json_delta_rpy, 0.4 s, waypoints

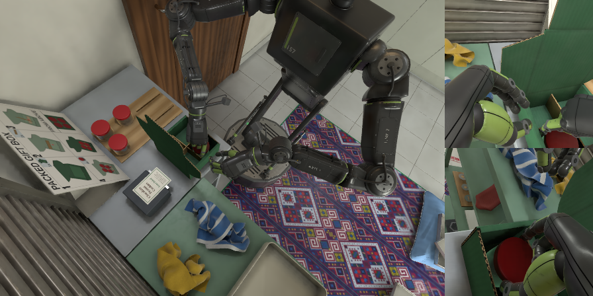R 484 -92 65, 1 0 -100, 64 76 1, 39, tips 16 14 124, 15 91 126, 6 45 63, -10 43 56, -22 42 50. L 509 9 160, 6 -70 -71, -100 -8 -1, 13, tips 15 -33 125, 24 -61 126, 6 -61 126, -10 -41 66, -22 -39 60. Base. Camera 732 170 872, -34 -22 -91, -71 69 10

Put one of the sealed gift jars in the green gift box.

{"right": {"position": {"x": 0.0, "y": 0.0, "z": -2.0}, "rotation": {"roll": -0.1, "pitch": 0.1, "yaw": -0.1}, "grip": 0.42, "thumb": {"thumb_x": 0.1, "thumb_y": -1.2, "thumb_z": 0.0}, "index": {"index_x": 0.3, "index_y": -0.1, "index_z": -0.1}, "middle": {"middle_x": 0.0, "middle_y": -0.2, "middle_z": 0.2}, "ring": {"ring_x": -0.1, "ring_y": 0.2, "ring_z": -0.2}, "little": {"little_x": 0.4, "little_y": 0.0, "little_z": -0.1}}, "left": {"position": {"x": 0.6, "y": -0.3, "z": -0.1}, "index": {"index_x": 0.0, "index_y": 0.4, "index_z": 0.1}, "middle": {"middle_x": 0.0, "middle_y": -0.6, "middle_z": 0.1}, "ring": {"ring_x": 0.0, "ring_y": 0.1, "ring_z": -0.5}, "little": {"little_x": 0.2, "little_y": 0.0, "little_z": 0.1}}, "base": {"forward": 0.1, "left": 0.4, "turn_left": 0.0}}
